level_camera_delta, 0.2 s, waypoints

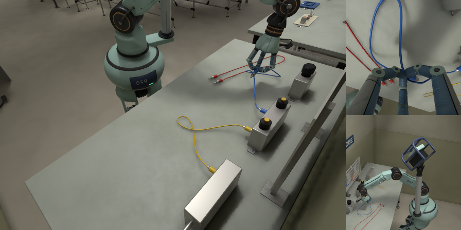R 320 493 737, -20 98 -9, -39 -17 -91, 0, tips 0 2 132, 10 7 131, -7 3 133. Camera 1430, -5 71 71, 100 6 0

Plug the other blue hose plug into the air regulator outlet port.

R505496508497468501500t500507494i494495495m513493490
